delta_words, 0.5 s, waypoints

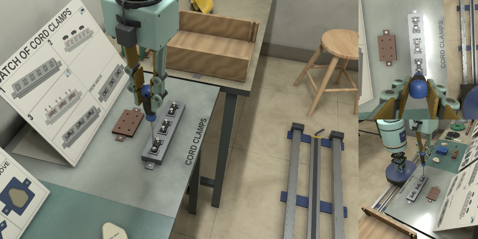R -70 509 571, 0 100 0, 87 0 -48, 32. Camera 726, 0 71 70, 100 0 0

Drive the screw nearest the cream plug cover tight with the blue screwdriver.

R right 2 near 1 ccw 46 close 32
